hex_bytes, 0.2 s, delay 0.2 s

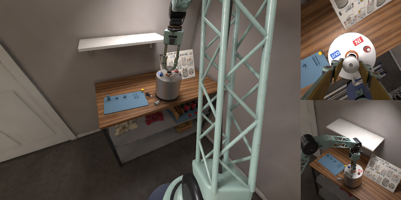R 149 374 825, -2 100 -2, 96 1 -29, 56. Camera 658, 0 66 75, 100 0 0

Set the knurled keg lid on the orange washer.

80980282F800800800BD1
